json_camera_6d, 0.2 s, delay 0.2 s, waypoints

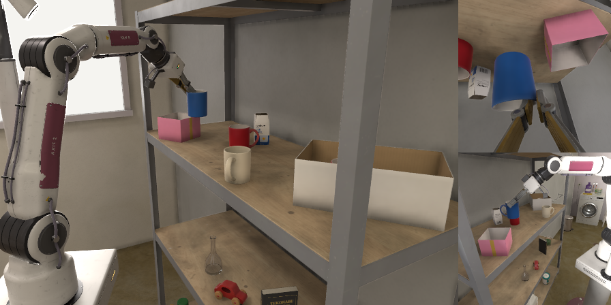R -144 -224 1290, 42 43 80, -84 -15 52, 8. Camera 1460, -1 -96 -29
{"arm": {"position": [-0.144, -0.224, 1.290], "rotation": [-0.342, 0.891, -0.299, -0.840, -0.147, 0.522], "gripper": 0.008}}

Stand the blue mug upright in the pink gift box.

{"arm": {"position": [-0.227, -0.251, 1.395], "rotation": [-0.183, 0.914, -0.362, -0.955, -0.078, 0.287], "gripper": 0.000}}
